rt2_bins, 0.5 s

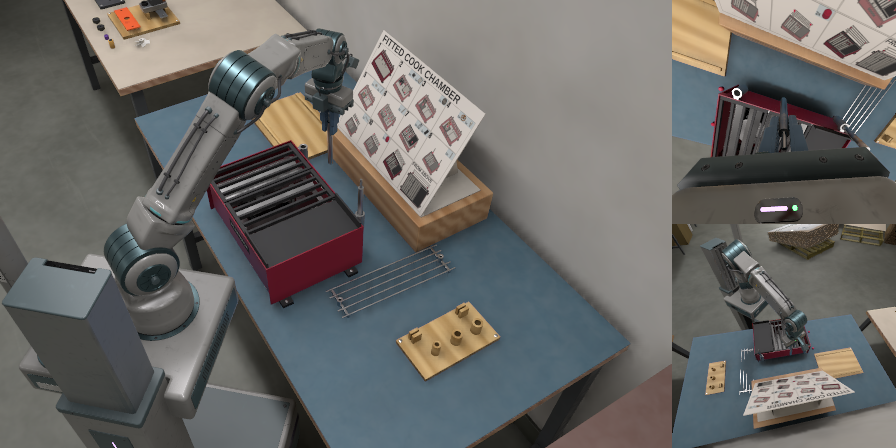R 584 -253 275, -1 -1 -100, -40 -92 1, 13. Base. Camera -607 -519 1252, 66 14 -74, 20 -98 0

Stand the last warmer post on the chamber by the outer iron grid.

0 172 190 130 128 127 144 255 128 128 128
